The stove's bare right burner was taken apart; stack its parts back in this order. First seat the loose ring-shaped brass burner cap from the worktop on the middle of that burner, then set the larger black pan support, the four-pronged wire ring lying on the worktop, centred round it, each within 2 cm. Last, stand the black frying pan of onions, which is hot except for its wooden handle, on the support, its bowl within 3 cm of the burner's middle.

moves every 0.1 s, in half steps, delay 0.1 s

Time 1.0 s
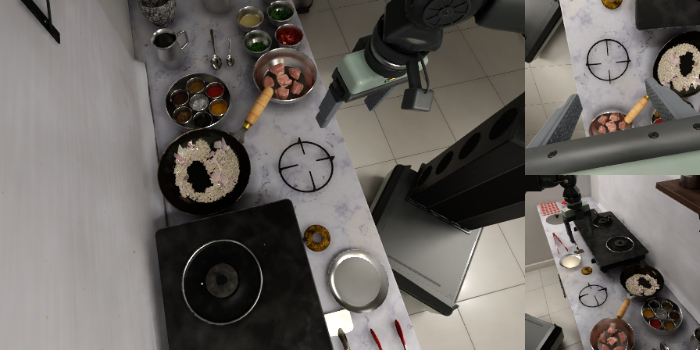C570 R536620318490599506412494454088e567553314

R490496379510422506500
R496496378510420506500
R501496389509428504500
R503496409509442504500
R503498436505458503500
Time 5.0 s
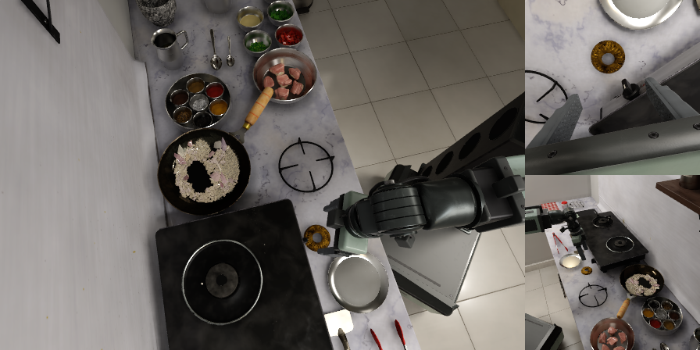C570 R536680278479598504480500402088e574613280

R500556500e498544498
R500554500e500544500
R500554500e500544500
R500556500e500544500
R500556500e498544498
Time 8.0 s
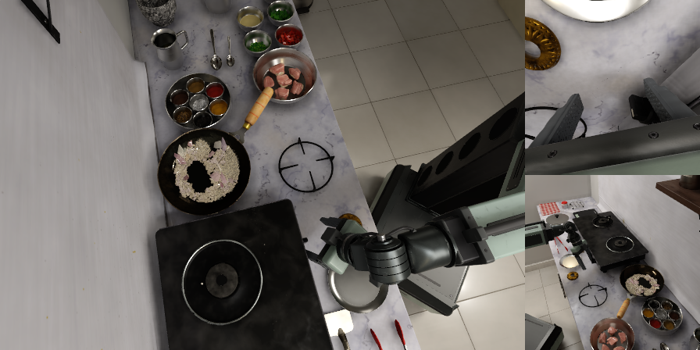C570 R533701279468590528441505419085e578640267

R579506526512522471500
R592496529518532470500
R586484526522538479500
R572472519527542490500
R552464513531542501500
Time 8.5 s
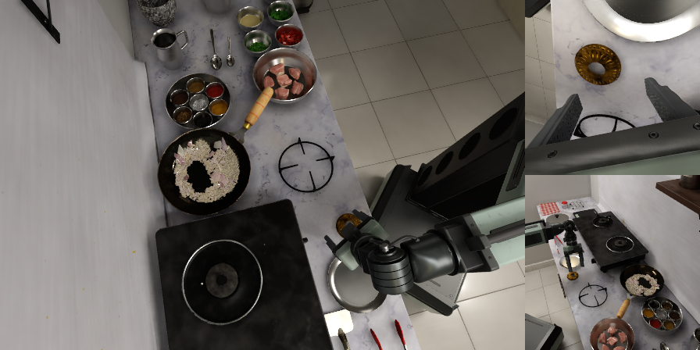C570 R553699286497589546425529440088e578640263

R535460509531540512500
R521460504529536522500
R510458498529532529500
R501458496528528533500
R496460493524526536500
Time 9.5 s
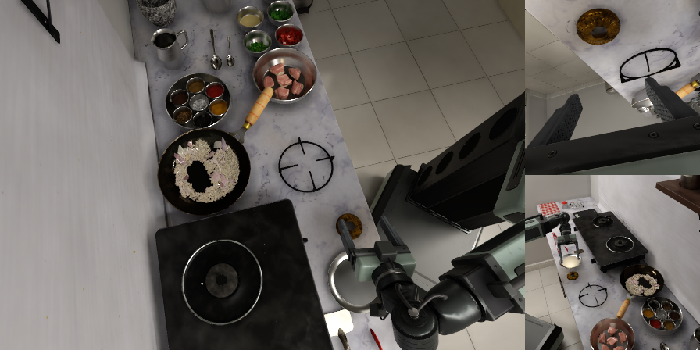C570 R559682285494562578400500493088e584640245

R498498500500500502500
hold
hold
hold
R500508500e500508500
R500524500e500524500
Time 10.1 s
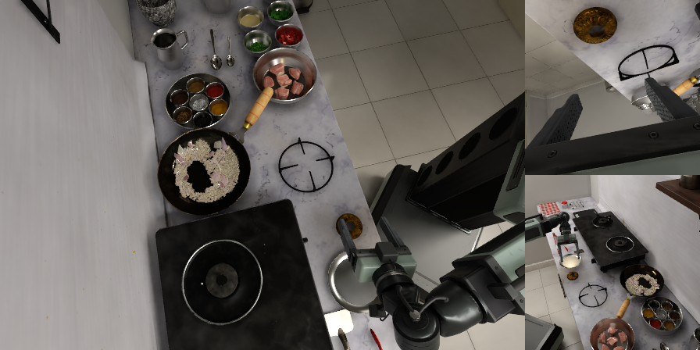C570 R559681285494562579400498494088e584640244

R500540500e500538500
R500552500e500544502
R500556500e499546504
R500554500e500544502
R500550500e500544502
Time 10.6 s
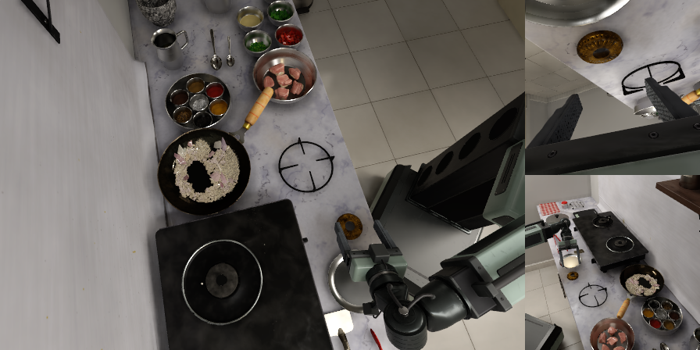C570 R558693285494563578400498494088e584650245

R500550500e500544500
R500544500e500544498
R500534500e501542494
Re501522496
hold
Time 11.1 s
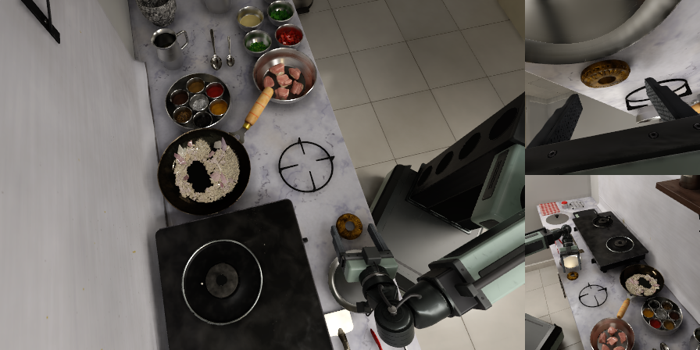C570 R558704285494562579400498494088e584662244

R500498500
hold
hold
R501508504496500499500
R502514510494500499500
R503518514492500500500
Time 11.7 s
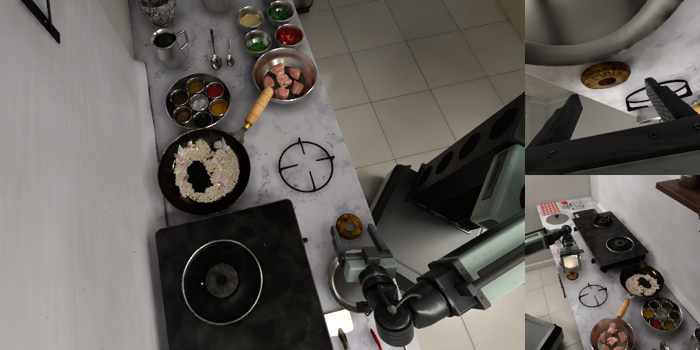C570 R559704285494563578400498494088e584662245

R503518512489500498500
R500516510491500498500
R500512510492500500500
R500512508494500499500
R499508506496500499470
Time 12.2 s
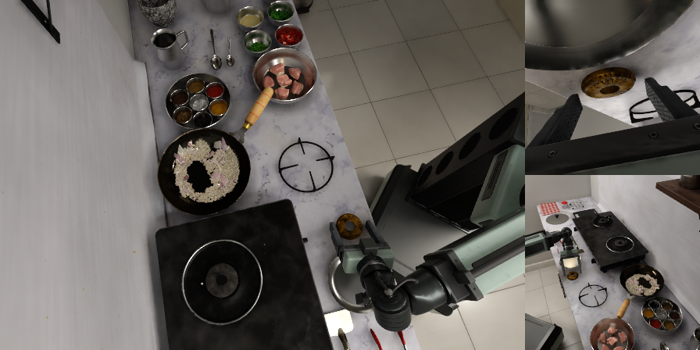C570 R559709288495569572400499494088e584662250

hold
hold
hold
hold
hold
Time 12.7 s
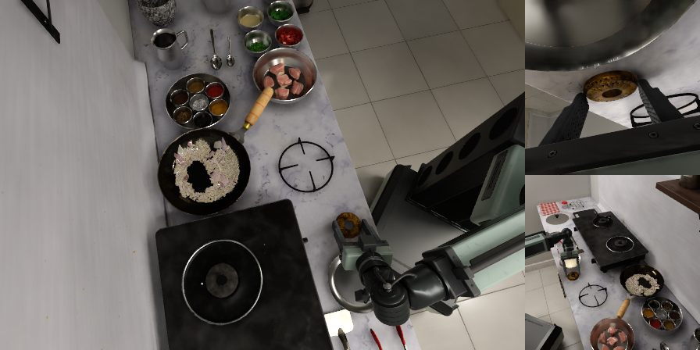C570 R559710289495570571400499494069e584663252

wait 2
R500496500
R500486500e502486502
R500472500e502472502
R500460500e502462500
R500448500e503458495
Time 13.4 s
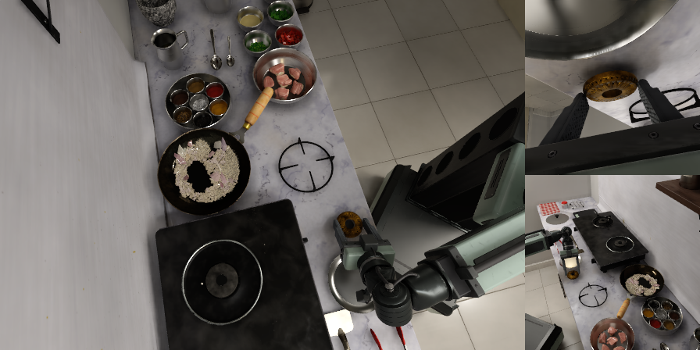C570 R559706289495570571400499494069e584660252

R500440500e503456493
R500446500e502456498
R500450500e502456500
R500450500e502456500
R500450500e502456500
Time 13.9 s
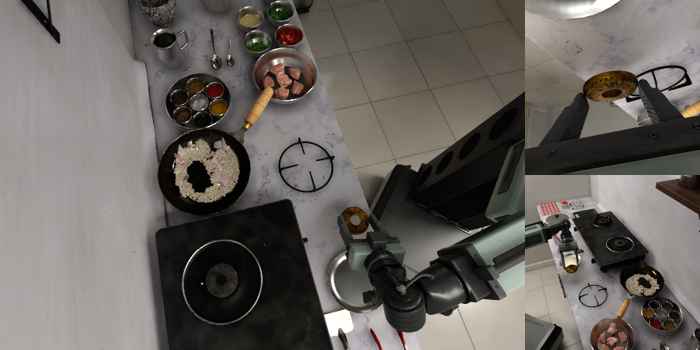C570 R559692289495569572400499494069e584647251

R500448500e502456498
R500448500e502456500
R500450500e502456500
R500456500e502456502
R500466500e503460505
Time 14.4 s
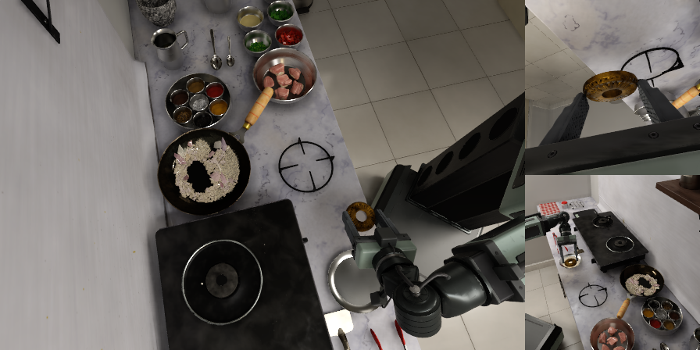C570 R559680289495569572400499494069e584635251

R500482500e503476505
hold
hold
R473500487500492500500
R441498474500484500500
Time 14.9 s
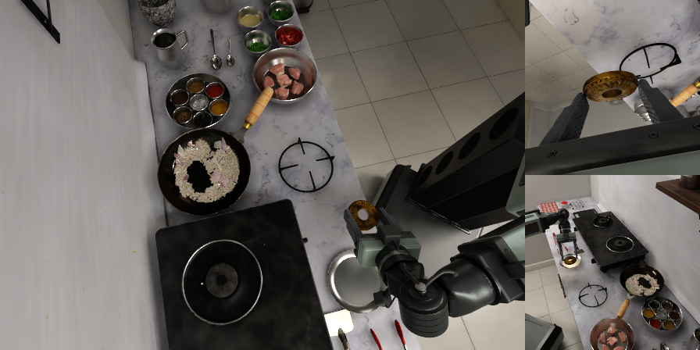C570 R558677289495570571400499493069e584630252

R410498460500476500500
R389498452500470500500
R380500448498466502500
R380500448498466502500
R380498448500466500500
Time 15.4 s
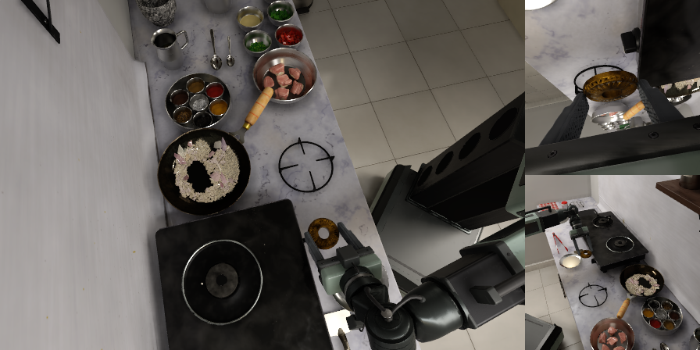C570 R532677277478570567405499469069e570630243

R378498449500466500500
R378498447498466502500
R380498448498466502500
R380498448500464500500
R383498450500466500500
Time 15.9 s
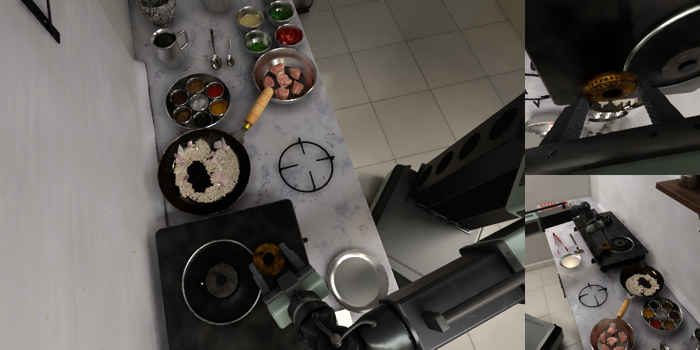C570 R499677262459570558419500442069e551630235

R398498457498472502500
R421498464498476502500
R445498475498482502500
R466498485500490500500
R482498494500496500500
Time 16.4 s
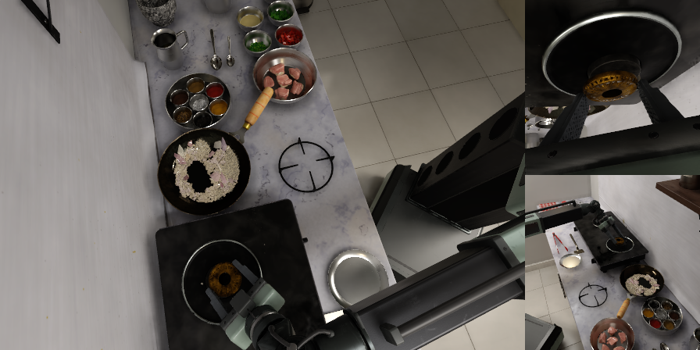C570 R477677252447570547433499426069e536630231

hold
hold
hold
R502498500
R504498501
hold
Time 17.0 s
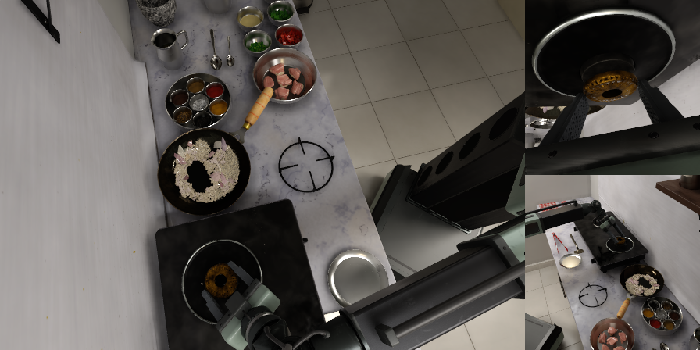C570 R476677252446570547434499425069e534630231

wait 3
R500500500
R500502500
R500504500
R500506500
R502508500
R502508500
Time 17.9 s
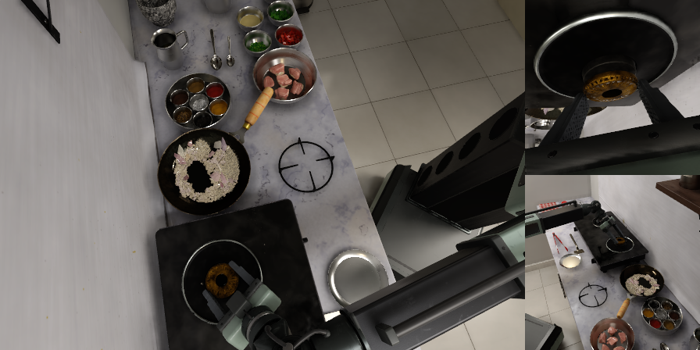C570 R476678252446570547433499425069e535630231

R500508500
R500508500
R500498500
hold
hold
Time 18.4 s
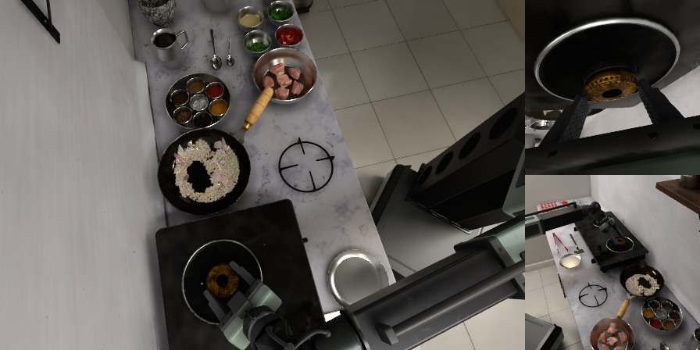C570 R477679252446570547434499425069e535632231

hold
R500500500
hold
R500502500
R500504500500500498500
hold
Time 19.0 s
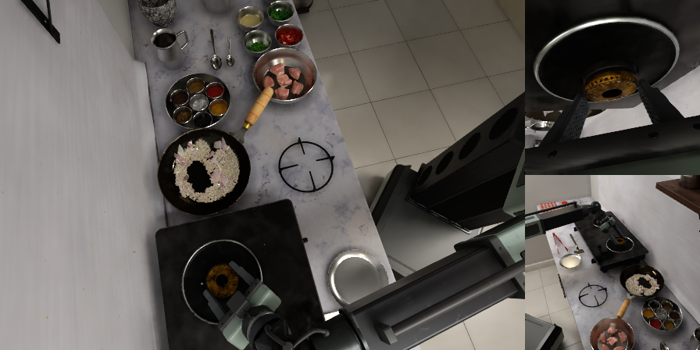C570 R476679252446570547434499425069e535632231

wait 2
R500506500
R498508500
R498510500498500498500
R498500500500500500500
hold
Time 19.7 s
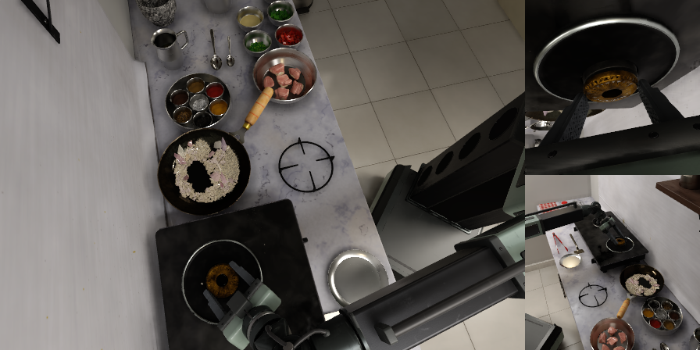C570 R477679252446570547434499425069e534632231

hold
hold
hold
R500502498500500498500
R499504496
R501504496498500498500
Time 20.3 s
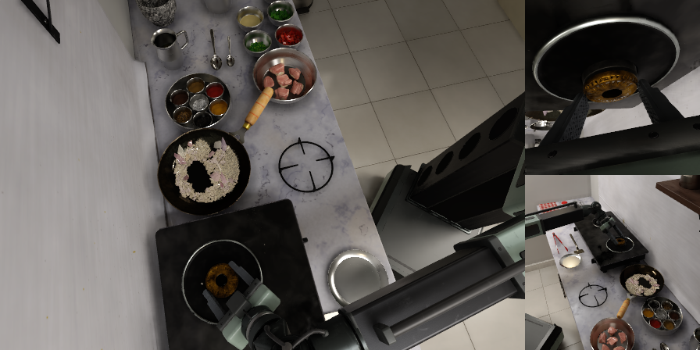C570 R476679252447570547434499425069e534632231

R503504497
R504504499
hold
R500504502
R499504504
